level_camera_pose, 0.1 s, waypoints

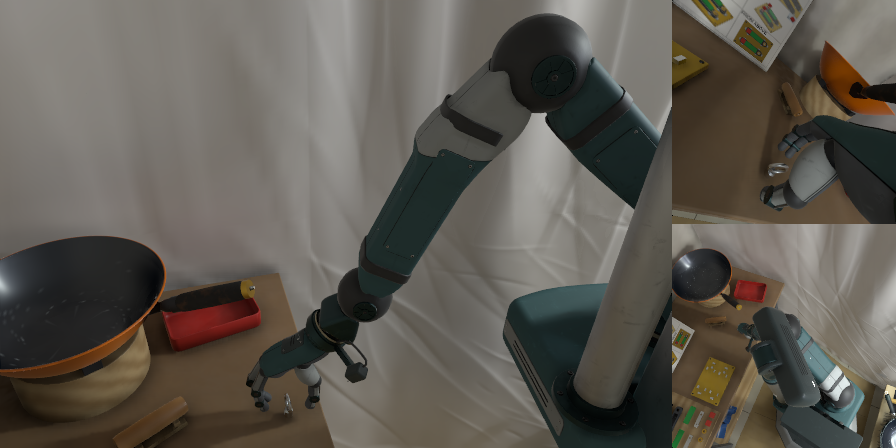R -72 655 539, 0 100 0, -100 0 5, 54, tips 15 12 124, 24 82 125, 6 81 125. Base. Camera 1468, 0 52 85, 100 -1 0
R482664385500600500400500505054t500500500i500500500m500500500 B500500500

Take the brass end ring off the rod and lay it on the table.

R484647386489599500401489506055i500501501
